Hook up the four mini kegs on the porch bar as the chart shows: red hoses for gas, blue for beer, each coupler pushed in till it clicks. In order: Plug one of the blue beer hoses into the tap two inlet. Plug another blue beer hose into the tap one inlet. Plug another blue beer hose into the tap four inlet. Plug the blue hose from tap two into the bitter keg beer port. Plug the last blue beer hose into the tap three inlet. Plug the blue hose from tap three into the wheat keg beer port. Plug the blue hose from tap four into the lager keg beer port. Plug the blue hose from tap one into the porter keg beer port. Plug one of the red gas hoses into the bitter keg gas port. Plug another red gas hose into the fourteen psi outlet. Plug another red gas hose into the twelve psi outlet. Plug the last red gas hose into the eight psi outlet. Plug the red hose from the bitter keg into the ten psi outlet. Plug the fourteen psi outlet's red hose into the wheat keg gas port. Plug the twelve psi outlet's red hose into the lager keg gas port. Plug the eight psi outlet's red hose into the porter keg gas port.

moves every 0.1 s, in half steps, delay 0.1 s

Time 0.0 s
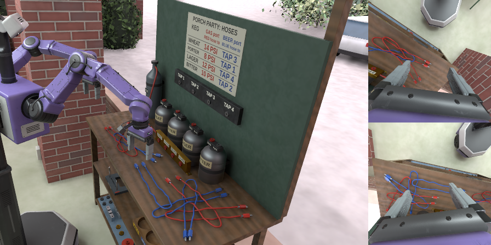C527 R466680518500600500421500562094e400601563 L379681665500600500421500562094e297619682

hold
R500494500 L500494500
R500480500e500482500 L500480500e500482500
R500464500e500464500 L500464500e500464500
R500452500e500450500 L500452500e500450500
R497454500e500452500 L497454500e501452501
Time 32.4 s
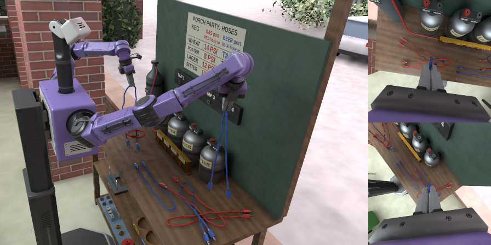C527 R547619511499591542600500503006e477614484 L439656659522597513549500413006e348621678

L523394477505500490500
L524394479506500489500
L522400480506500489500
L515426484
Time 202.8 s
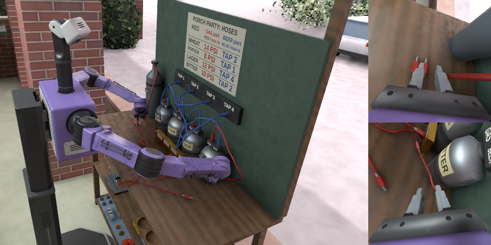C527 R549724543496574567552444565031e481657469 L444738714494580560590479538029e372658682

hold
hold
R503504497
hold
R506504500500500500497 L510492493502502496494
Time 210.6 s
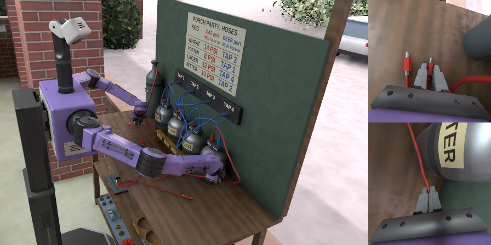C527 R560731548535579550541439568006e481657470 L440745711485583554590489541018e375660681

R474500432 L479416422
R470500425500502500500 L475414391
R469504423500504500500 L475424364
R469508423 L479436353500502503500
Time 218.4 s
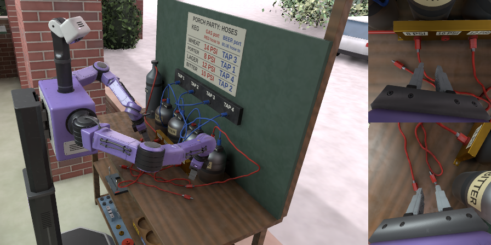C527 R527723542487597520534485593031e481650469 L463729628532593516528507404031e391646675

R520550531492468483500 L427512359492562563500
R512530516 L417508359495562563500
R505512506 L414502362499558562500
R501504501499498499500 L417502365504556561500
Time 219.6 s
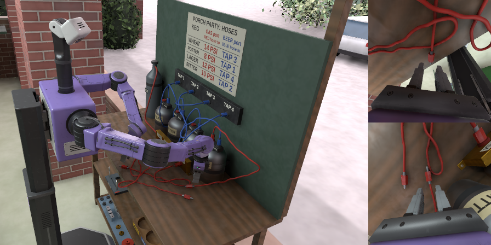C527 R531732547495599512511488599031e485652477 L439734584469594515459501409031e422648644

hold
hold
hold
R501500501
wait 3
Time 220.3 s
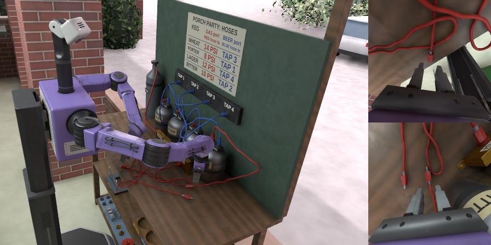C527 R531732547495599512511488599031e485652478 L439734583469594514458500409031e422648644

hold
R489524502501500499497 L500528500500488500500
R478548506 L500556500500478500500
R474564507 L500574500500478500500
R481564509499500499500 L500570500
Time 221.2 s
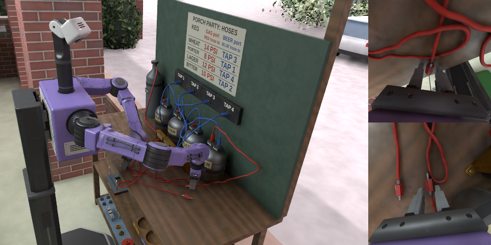C527 R528743549495599512511488599028e486656480 L439746583467594511469500405031e422656643

R479512503
hold
hold
R497500500500500500472 L500500500500500500469
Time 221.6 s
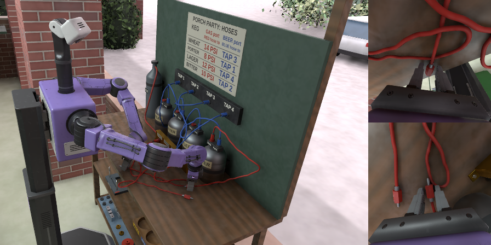C527 R525747550495599512511488599028e485657480 L439747583468594510469500405031e421657643

R500500500
hold
hold
hold
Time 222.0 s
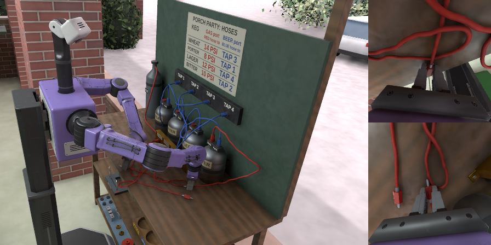C527 R525747550495599512511488599016e485657479 L439747583468594510469500405018e421657643

hold
R489468497 L495474510
R476440492 L490450519
R460418488 L481436539
R440416487 L471438558
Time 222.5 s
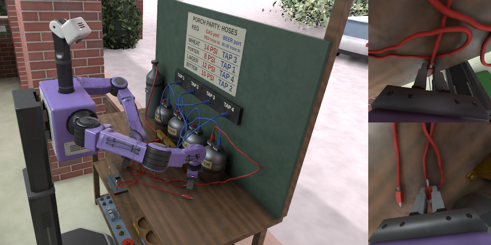C527 R524744549496599512511488599016e485655478 L439744584468594510469500405018e421655645

R426424489 L461450583
R418432493501502501500 L455462602
R430446512501516501500 L448472616
R444458534503532503500 L446476620
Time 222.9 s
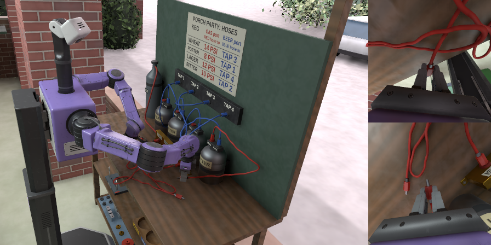C527 R514731547496599513511488599016e481650469 L434735595468594510469500405018e414647656

R453474561504550504500 L446478623
R451484584505562506500 L449480626
R448492600507572507500 L453482628
R444496609507578507500 L454484629
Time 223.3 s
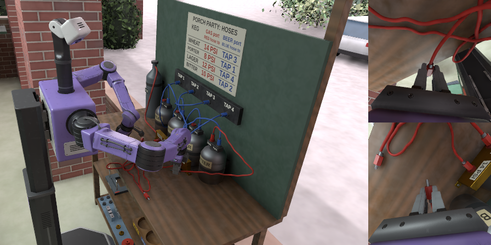C527 R506726554497599515532487594016e481649470 L426732614468594510469500405018e400641669

R448498610509582508500e527520567 L457484629
R451498608509584508500e526526571 L459486631
R457498602509586508500 L460486629
R463498597508586506500 L460486624
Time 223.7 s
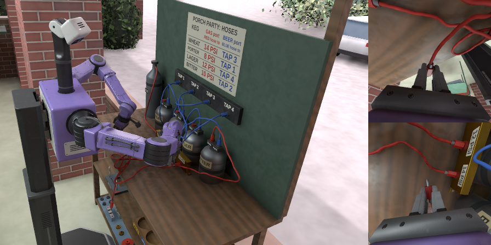C527 R498726571501598519569486571016e486651480 L419729634468594510469499405018e383636678

R468498590508586506500 L471490590
R470500586510586505500 L483494553
R470502580510588505500 L493498522
R467506577510588505500
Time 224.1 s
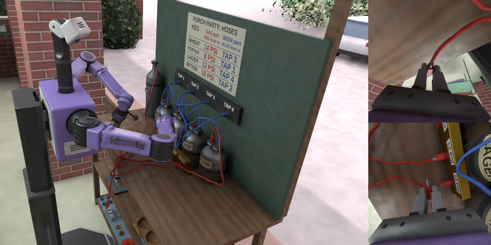C527 R493725586507598521594487533016e489654492 L414728650468594510469499405018e369634681

R463510576509588508500
R456514574509586508500e498532582
R449522572508586506500e492540585
R442526570510586505500
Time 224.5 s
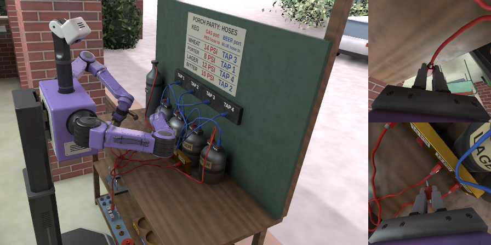C527 R487727598513597521599490486016e490658504 L414728651468594510469500405018e369634681

R438534569510586505500
R437538567510586505500
R444542566508584506500
R456548568508578506500
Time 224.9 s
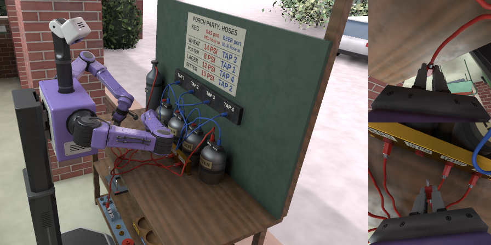C527 R478732608519597518582494444016e487665518 L414728651468594510469500405018e369634681

R485552567507566505500
R511552563505552503500
R522540545504532502500
hold
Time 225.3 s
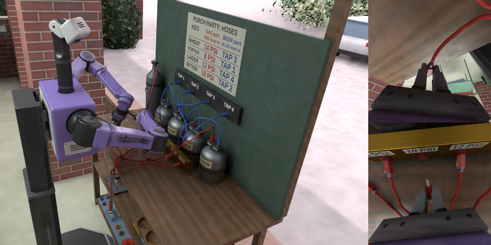C527 R474738618522597513558498419016e481671532 L414728651468594510469500405018e369634681

R508510509503506500500
R504502502
hold
hold
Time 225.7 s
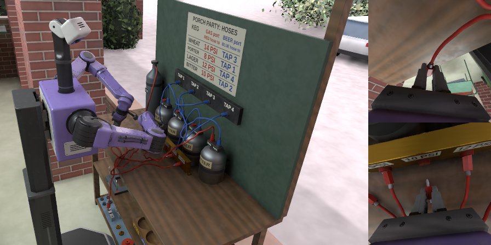C527 R476743622522597512549500413016e479673534 L414728651468594510469500405018e369634681

hold
hold
hold
hold
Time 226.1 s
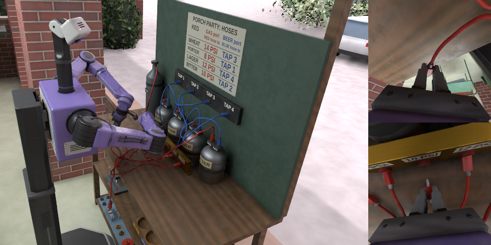C527 R476743622522597513549500413016e479673534 L414728651468594510469500405018e369634681

hold
hold
hold
hold
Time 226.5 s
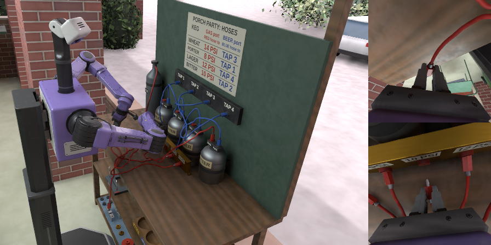C527 R476743622522597513549500413016e479673534 L414728651468594510469500405018e369634681

hold
hold
hold
hold
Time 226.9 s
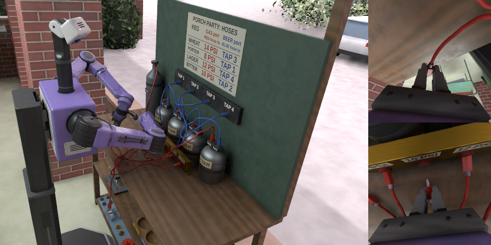C527 R476742622522597513549500413016e479673534 L414728651468594510469500405018e369634681

hold
hold
hold
hold
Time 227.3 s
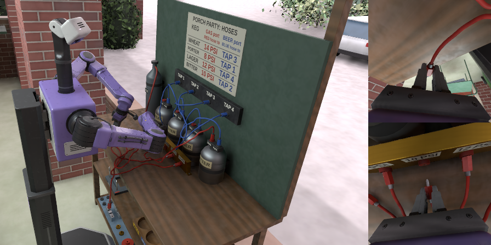C527 R476743622522597513549500413016e479673534 L414728651468594510469500405018e369634681

hold
hold
hold
hold
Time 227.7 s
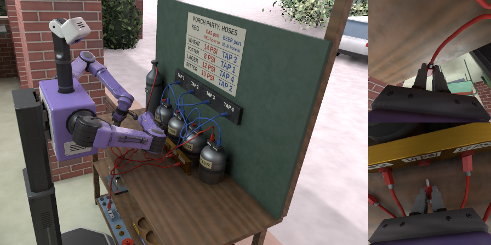C527 R476743622522597513549500413016e479673534 L414728651468594510469500405018e369634681

hold
R516498509495502507500
R530498519492502512500
R540498523494502514500
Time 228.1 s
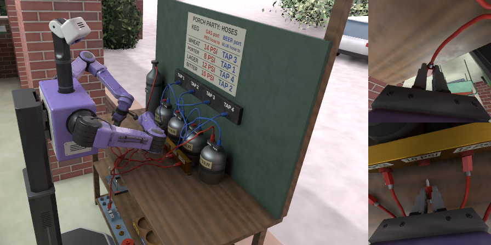C527 R477743622522597512549500413016e479673535 L414728651468594510469500405018e369634681

R538500522495500510500
R534500520
R532498517
R530498516
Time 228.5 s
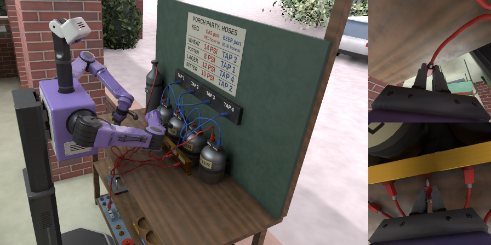C527 R483743626516598509549500413016e477672539 L414728651468594510469500405018e369634681

R532500517
R533502519500500503500
R530502519498500504500
R527502516501500499500
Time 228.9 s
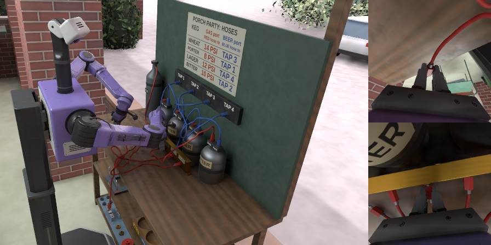C527 R485742627514599507549500413016e476672541 L413727650468594511469500405018e369634681

R527504516506500492500
R529506517511500482500
R527506516512500481500
R516504509508498488500
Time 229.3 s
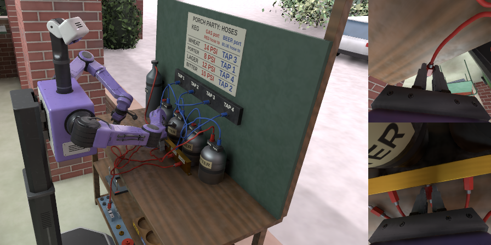C527 R485742627513599506548499412016e475672542 L413727650468594511469500405018e369634681

R505502503500498500500
R501500501
hold
R501500501500500503500
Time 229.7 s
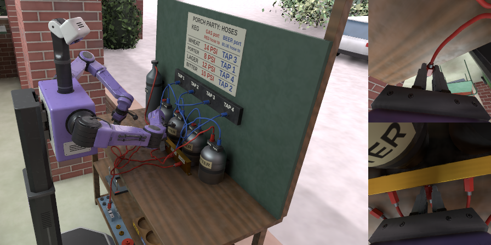C527 R486742628517598509549499413016e476672541 L413727650468594510469500405018e369634681

hold
hold
L501500501
hold
hold
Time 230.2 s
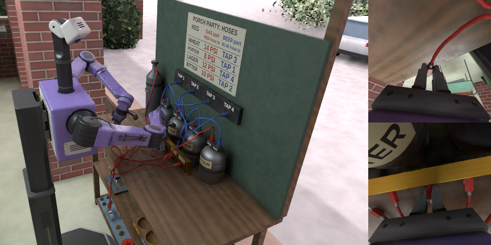C527 R486742628516598509549500413016e477672541 L414728651468594510469500405018e369634681

R496500498
R493500495
hold
R496500498
R504500502500500500500
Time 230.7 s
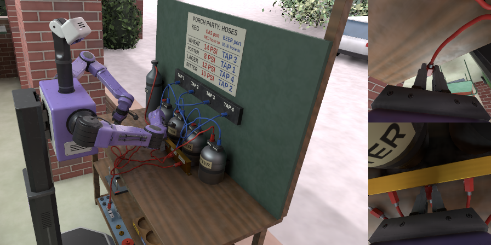C527 R486742628517598509549500413016e477672540 L414728651468594510469500405018e369634681

R512500508
R518500511503500495500
R522502513505500490500
R523502514509500486500
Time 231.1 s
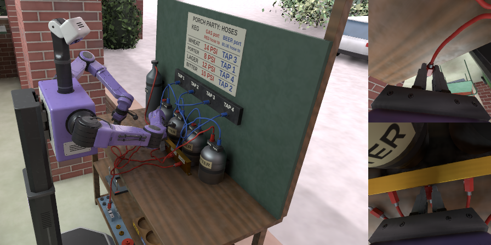C527 R486742628516598509549500413016e476672541 L413727650468594510469500405018e369634681

R523504514509500484500
R521502511506500492500
R515500508501500499500
R515498508498500504500
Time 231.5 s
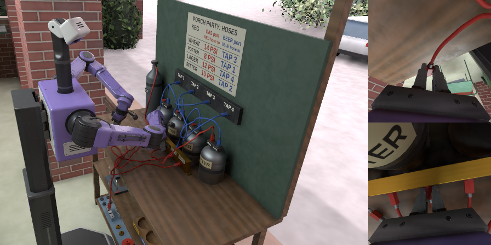C527 R487743628521597511549500413016e477672540 L413727650468594510469500405018e369634681

R515498508497500508500
R515496508495500510500
R515496508495500512500
R515496508494500511500
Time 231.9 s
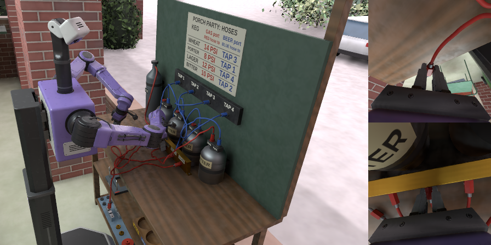C527 R487742628517598509549500413016e476672541 L413727650468594510469500405018e369634681

R515496508494500511500
R516498509500500503500
R515500508503500495500
R511500506506500489500
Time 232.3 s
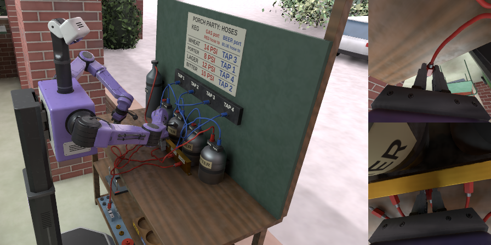C527 R487742628510599505549499413016e475671544 L413727650468594510469500405018e369634681

R505500503508500488500
R501500501
R499498499
hold
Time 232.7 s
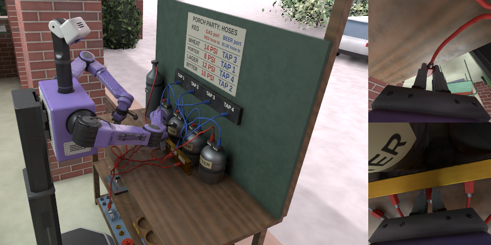C527 R487742628515599508549500413016e476672542 L414728651468594510469500405018e369634681

hold
hold
hold
R504498502
R510498505500500500515
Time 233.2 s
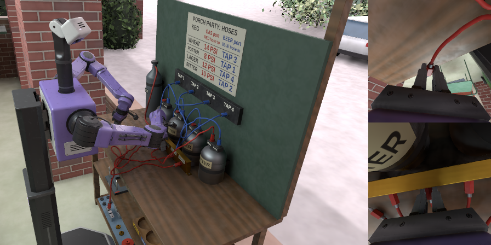C527 R487742628516598509549500413016e477672541 L414728651468594510469500405018e369634681

hold
R504492502
R490468495
R480434486 L503496503500500497500
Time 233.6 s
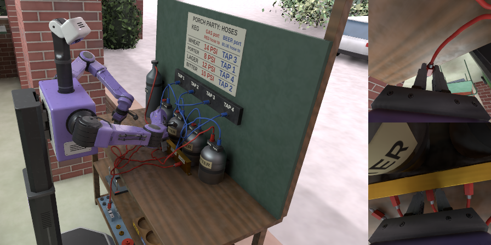C527 R488742629516598509549500413031e476671542 L414728651468594510469500405018e369634681

R474408477e528462472 L519482512502494485500
R474398465 L542464526503488470500
R473398446 L573450545504480453500
R474400432 L592444558505476442500
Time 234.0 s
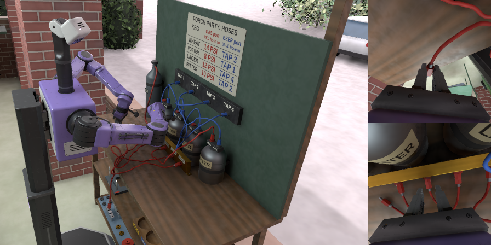C527 R485731626516598509549500413031e480666538 L416726652473596510471502404018e366634682

R474404416 L593450559505476445500
R471406408 L584456551504480451500
R473408401 L573462545504482456500
R475410397 L570464542504484459500
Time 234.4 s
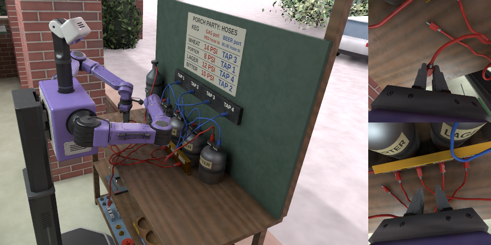C527 R481715615516598510549500413031e486659527 L430718661499599511485510402018e356635683

R479416390 L581454546504480451500
R481422386 L598440552505474439500
R483428381 L604424560505470431500
R485432384 L605412564507468427500
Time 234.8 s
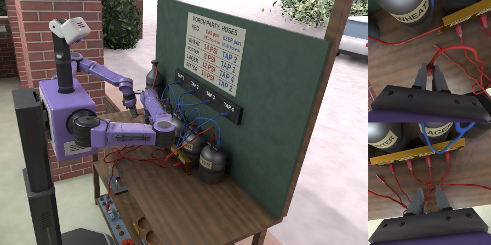C527 R477700596516598510549501413031e490651512 L444710669527595515501515401018e352637683

R491452414 L601404571508468425500
R493472450 L598398573509468423500
L595396576509468423500
L595396579509468423500
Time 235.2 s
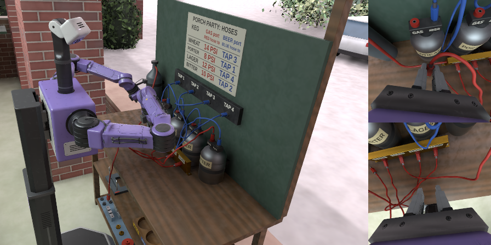C527 R475693583516598510549500413031e490647498 L460696680558577526524515404018e348639683

L596402580508470425500e520514504
R501500499 L599412578508472431500e542514505
L597436572507478442500
L591460563505484455500
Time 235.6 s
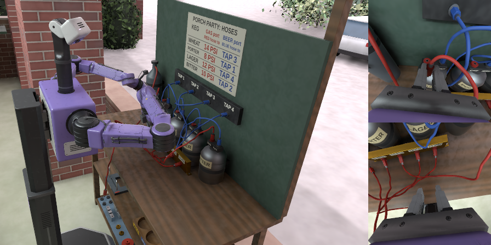C527 R475693583516598509549500413031e490647498 L475681692577550540543506410018e350640683

L567482545503490470500
hold
hold
hold
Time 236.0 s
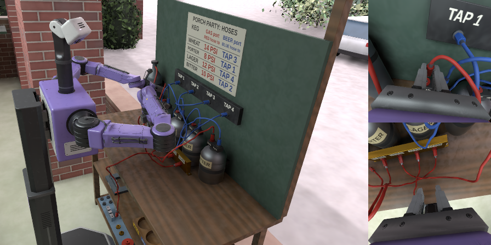C527 R476693583516598509549500413031e490647498 L485678699581536546549500413018e358642684

hold
hold
hold
hold
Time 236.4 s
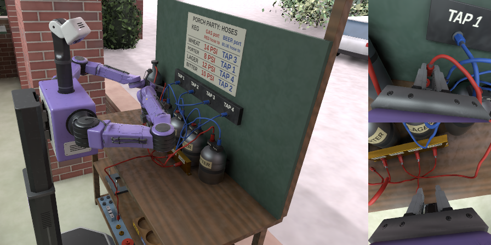C527 R475693583516598509549500413031e490647498 L485678699581536546549500413018e358642684

hold
hold
hold
hold
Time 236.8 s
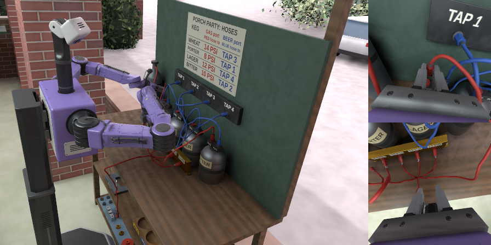C527 R475693583516598509549500413031e490647498 L485678699581536546549500413018e358642684

hold
hold
hold
R461518495500506503504 L500514500497500500500
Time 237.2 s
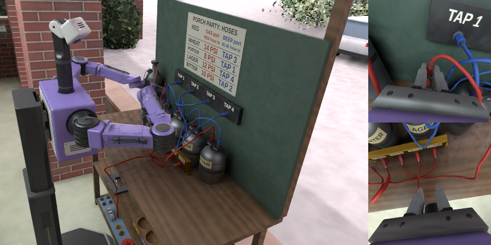C527 R475693583516598509549500413031e490647498 L485678699581536546549500413018e358642684

R420536488498514507507 L500530500496500501500
R386552484495518510500e501540534 L500542500
R375558483497520511500 L500542500
R375566486495520512500 L500540500
